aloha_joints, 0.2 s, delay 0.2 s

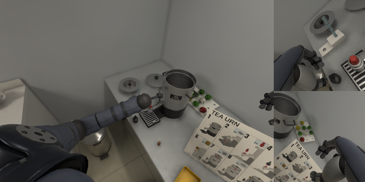R joints 111 59 -95 122 -104 73 -124, 501 -200 452, 0 0 -100, 98 18 0, 41, tips 15 19 124, 23 75 126, 6 74 126, -10 40 66, -22 39 60. L joints 23 30 -37 103 0 -102 86, 514 265 142, 0 0 -100, -58 -81 0, 25, tips 15 -27 125, 23 -67 125, 7 -67 125, -10 -41 66, -22 -39 60. Torso joints 799. Base. Camera 120 40 762, 61 35 -71, 50 -87 0
[0.400, 0.517, -0.654, 1.804, 0.000, -1.789, 1.502, 0.26, 0.015, -0.027, 0.125, 0.023, -0.067, 0.125, 0.007, -0.067, 0.125, -0.010, -0.041, 0.066, -0.022, -0.039, 0.060, 1.935, 1.037, -1.662, 2.131, -1.819, 1.275, -2.170, 0.42, 0.015, 0.019, 0.124, 0.023, 0.075, 0.126, 0.006, 0.074, 0.126, -0.010, 0.040, 0.066, -0.022, 0.039, 0.060, 0.799, 0.000, 0.000, 0.000]

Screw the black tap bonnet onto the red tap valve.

[0.355, 0.492, -0.666, 1.701, -0.053, -1.730, 1.594, 0.26, 0.015, -0.027, 0.125, 0.023, -0.067, 0.125, 0.007, -0.066, 0.125, -0.010, -0.041, 0.065, -0.021, -0.039, 0.060, 1.934, 1.038, -1.663, 2.132, -1.821, 1.274, -2.169, 0.42, 0.015, 0.019, 0.124, 0.023, 0.075, 0.125, 0.006, 0.075, 0.126, -0.010, 0.040, 0.066, -0.021, 0.039, 0.060, 0.800, 0.000, 0.000, 0.000]
